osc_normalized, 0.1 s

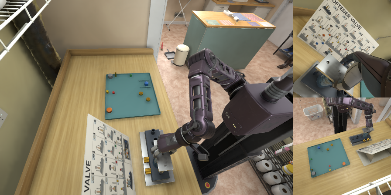R 511 117 168, 0 0 -100, 100 -4 0, 50, tips 13 8 105, 20 71 105, 6 71 105, -8 36 47, -19 35 42. Base. Camera 656 282 723, -17 -63 -76, -98 16 9

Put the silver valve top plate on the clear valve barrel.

[0.004, -0.001, -0.011, 0.000, 0.000, 0.000, 0.12, 0.000, 0.000, 0.000, 0.000, 0.000, 0.000, 0.000, 0.000, 0.000, 0.000, 0.000, 0.000, 0.000, 0.000, 0.000, 0.000, 0.000, 0.000]
